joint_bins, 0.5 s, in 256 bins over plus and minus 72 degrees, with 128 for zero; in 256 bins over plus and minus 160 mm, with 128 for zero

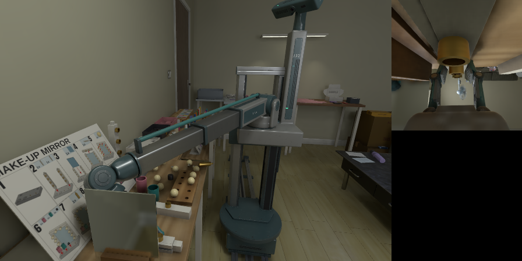R joints 33 85 232 276 35 -106 61, 861 -378 23, 1 64 -76, -100 2 0, 40. Torso joints 573. Base. Camera 1306 -194 492, -94 -15 -29, -16 99 1

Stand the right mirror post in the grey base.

128 128 128 128 128 128 128 1 128 128 128 128
